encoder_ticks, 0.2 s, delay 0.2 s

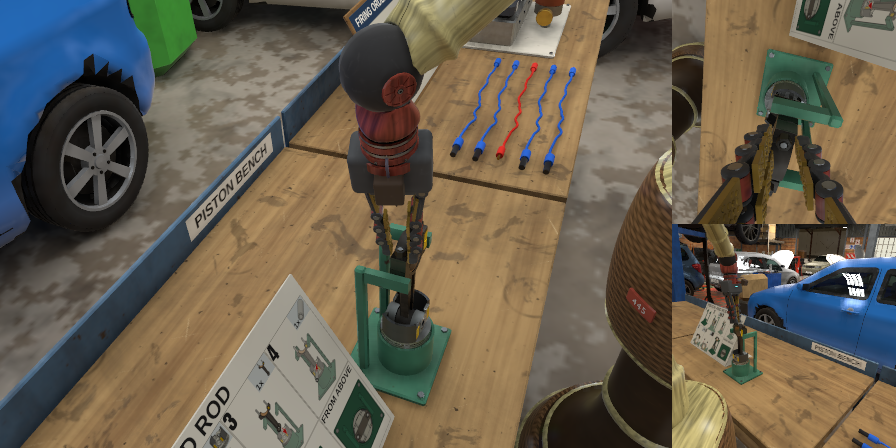R joints 1 19 26 80 -9 63 -61, 619 -51 294, -14 -14 -98, 89 -44 -7, 21. Torso joints 303. Base. Camera 845 473 814, -20 -73 -65, -95 30 -5
2062,2267,2341,2962,1944,2764,1360,21,303,0,0,2048

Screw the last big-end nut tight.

2060,2273,2331,2968,1939,2758,778,21,303,0,0,2048
